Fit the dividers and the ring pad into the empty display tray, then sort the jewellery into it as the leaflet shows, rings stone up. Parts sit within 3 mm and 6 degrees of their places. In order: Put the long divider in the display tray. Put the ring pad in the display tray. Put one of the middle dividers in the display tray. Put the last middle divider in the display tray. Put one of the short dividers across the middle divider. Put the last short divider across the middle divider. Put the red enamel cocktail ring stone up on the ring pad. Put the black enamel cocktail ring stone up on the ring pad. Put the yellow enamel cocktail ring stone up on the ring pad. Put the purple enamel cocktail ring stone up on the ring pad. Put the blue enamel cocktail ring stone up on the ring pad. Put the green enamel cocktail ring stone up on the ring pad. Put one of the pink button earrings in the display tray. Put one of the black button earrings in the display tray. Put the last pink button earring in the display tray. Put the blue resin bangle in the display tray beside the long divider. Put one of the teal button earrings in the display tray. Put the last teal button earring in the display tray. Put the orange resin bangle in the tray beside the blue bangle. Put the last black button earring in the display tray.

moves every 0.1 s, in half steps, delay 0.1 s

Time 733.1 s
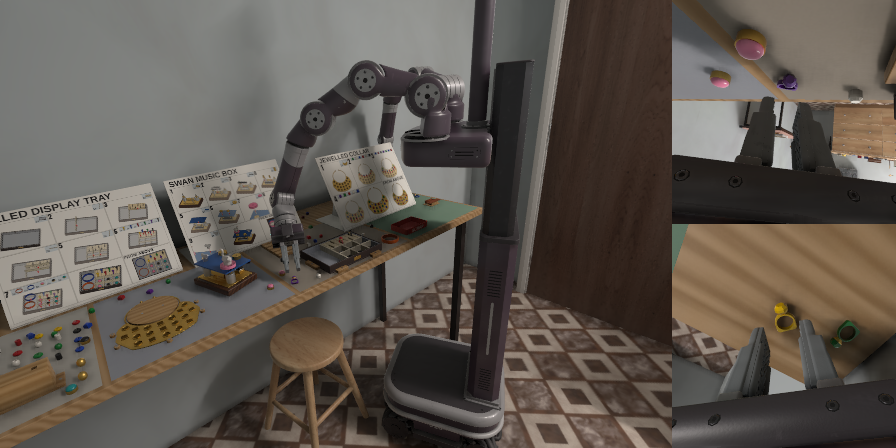C521 R558616674500600500401500512030e569495646 L460613463513569429598500519020e487514499

R499502496502494501500
R497510495503490499500
R497518495501490498500
R499520497500492500500
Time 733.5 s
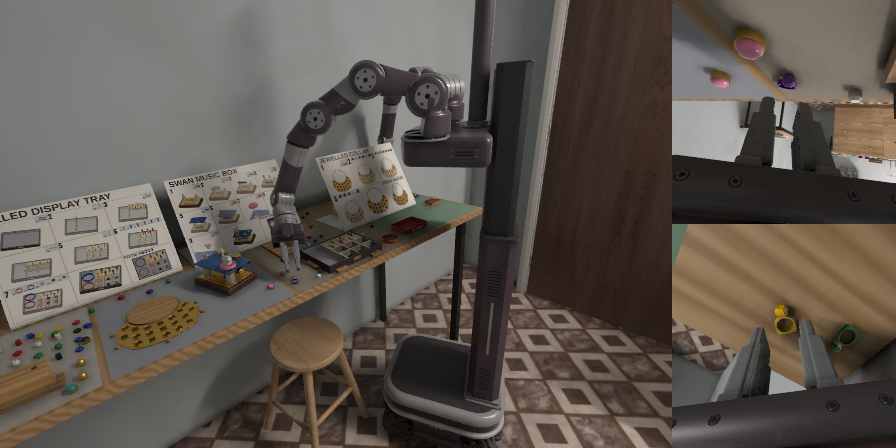C521 R557618674500600501400500507030e568497646 L460613463513569429598500518020e487514499

R501518498
R501514498500498500500
hold
R501500498
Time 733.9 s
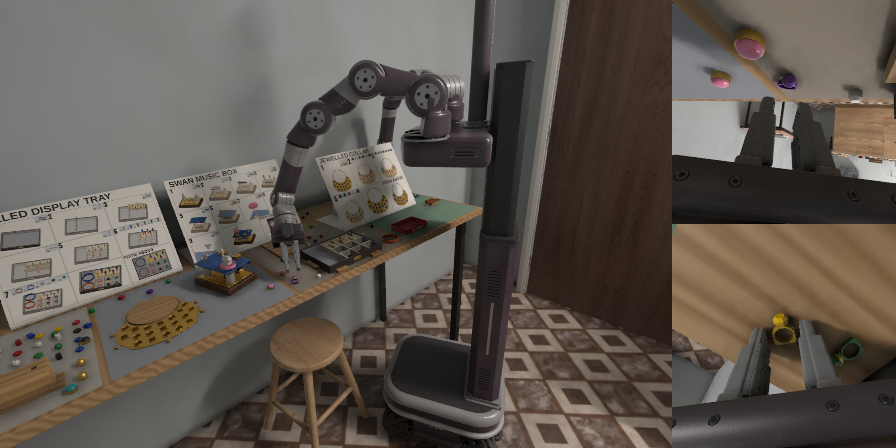C521 R557622673500600500400500504030e568501647 L460613463513569429598500518020e487514499

hold
R501498498502500501470
hold
hold
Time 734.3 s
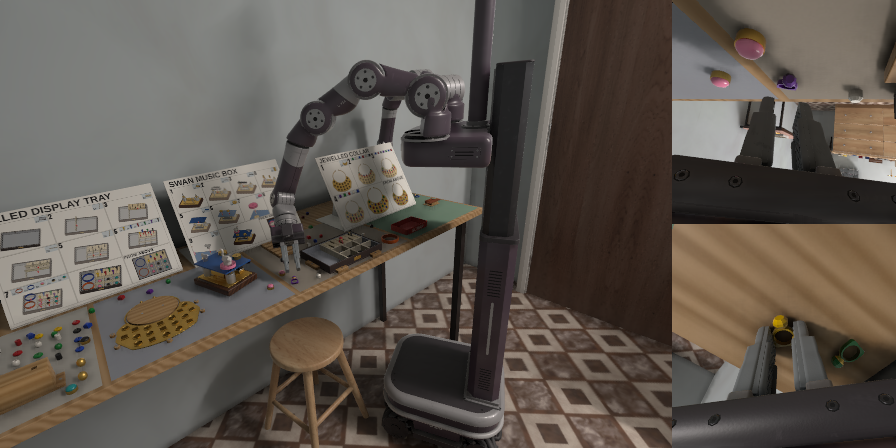C521 R557622673500600501400500504020e568501646 L460613463513569429598500518020e487514499

R503498499
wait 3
R501474498
R501446498
R501418496
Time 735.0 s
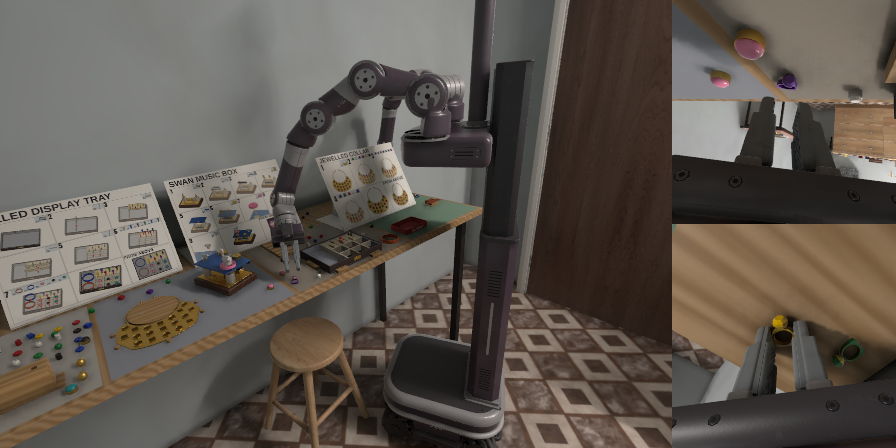C521 R557619674500600501400500504020e568495646 L460613463513569429598500518020e487514499

R502402494
R502392494498498499500
R504388495498494499500
R504388495498488499500
